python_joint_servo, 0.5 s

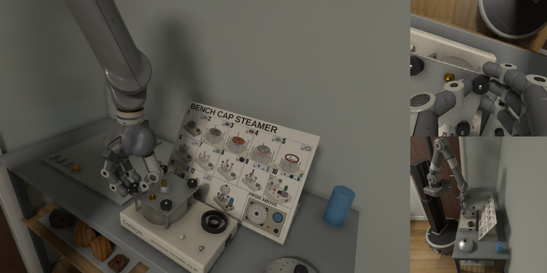R joints -1 22 -3 135 -4 27 -140, 431 -8 940, 0 0 -100, -63 78 0, 21, tips 0 -21 174, 30 14 175, 0 24 178, -30 14 175. Torso joints 833. Base. Camera 282 -511 1342, 51 73 -45, 84 -54 7
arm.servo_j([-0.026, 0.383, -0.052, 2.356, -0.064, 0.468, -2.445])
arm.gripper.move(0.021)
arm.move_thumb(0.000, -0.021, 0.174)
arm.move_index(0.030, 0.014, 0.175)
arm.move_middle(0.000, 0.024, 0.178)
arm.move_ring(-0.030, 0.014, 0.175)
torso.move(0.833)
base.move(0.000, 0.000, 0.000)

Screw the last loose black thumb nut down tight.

arm.servo_j([-0.279, 0.398, -0.327, 2.364, 0.205, 0.484, -1.633])
arm.gripper.move(0.007)
arm.move_thumb(0.000, -0.017, 0.173)
arm.move_index(0.030, 0.017, 0.176)
arm.move_middle(0.000, 0.016, 0.176)
arm.move_ring(-0.030, 0.017, 0.177)
